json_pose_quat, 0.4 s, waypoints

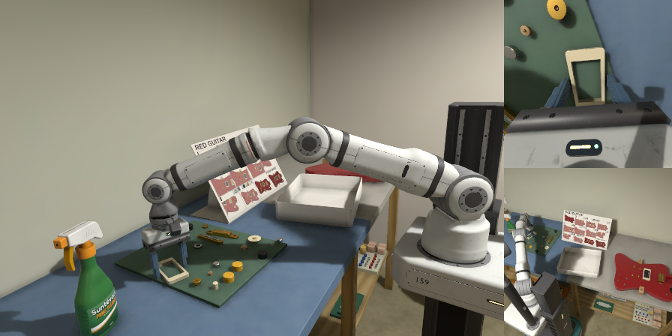R 513 -575 22, 0 0 -100, 96 -27 0, 64. Base. Camera 992 109 501, -75 -61 -26, -62 78 -5
{"arm": {"position": [0.513, -0.575, 0.022], "rotation": [0.001, 0.797, 0.604, -0.002], "gripper": 0.064}, "base": [0.000, 0.000, 0.000]}

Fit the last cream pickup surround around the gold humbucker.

{"arm": {"position": [0.513, -0.576, 0.022], "gripper": 0.050}}
